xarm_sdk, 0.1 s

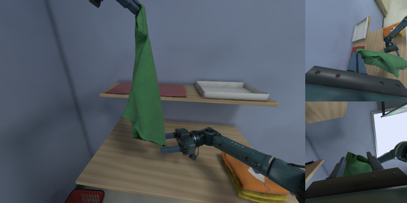R 503 26 1013, -27 96 -6, -96 -27 1, 63. L 490 113 1477, 66 -60 -46, -57 0 -82, 3. Base. Head 8 24. Camera 121 13 1376, 90 13 -41, 14 -99 0
right.set_servo_cartesian([503.0, 26.4, 1012.8, 169.1, 86.3, -85.3])
right.set_gripper_position(490)
left.set_servo_cartesian([490.2, 112.6, 1477.1, -119.0, -19.7, -121.6])
left.set_gripper_position(23)
base.move(0.0, 0.0, 0.0)
head.move(7.9, 24.0)

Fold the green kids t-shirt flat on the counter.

right.set_servo_cartesian([499.2, 31.9, 1011.7, 168.4, 86.7, -86.0])
left.set_servo_cartesian([490.1, 112.7, 1477.3, -118.8, -19.7, -121.6])
left.set_gripper_position(0)
base.move(-0.1, 0.1, 0.0)
head.move(7.9, 24.1)
